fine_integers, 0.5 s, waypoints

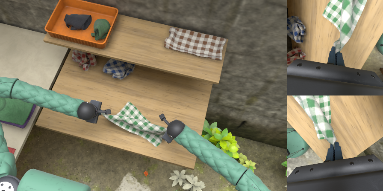R 609 -279 125, 27 16 -95, 91 -37 20, 3. L 620 100 121, 43 -7 -90, -90 -1 -43, 2. Base. Camera -19 -317 1705, 45 12 -89, 28 -96 1
60907,-27855,12522,25283,17506,4989,286,62008,9999,12089,-19950,20085,-5212,194,0,0,0

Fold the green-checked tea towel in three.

55478,-27493,6343,25090,17900,4855,0,56817,10369,5514,-19446,19465,-5631,16,-1,3,3
